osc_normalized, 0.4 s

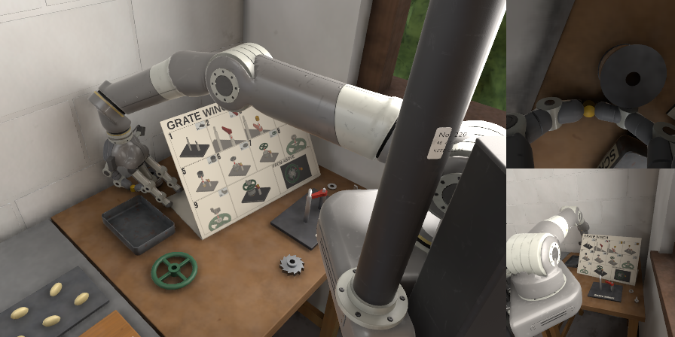R 521 597 6, 5 -2 -100, -39 -92 0, 11, tips 0 -20 158, 30 123 159, 0 14 160, -30 123 158. Base. Camera -358 339 726, 80 -7 -60, -7 -100 2

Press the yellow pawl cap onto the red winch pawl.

[0.000, 0.000, 0.000, 0.000, 0.000, 0.000, 1.00, 0.000, 0.052, -0.025, 0.000, -0.065, 0.050, 0.000, -0.065, -0.038, 0.000, -0.061, 0.047, 0.000, 0.000, 0.000]
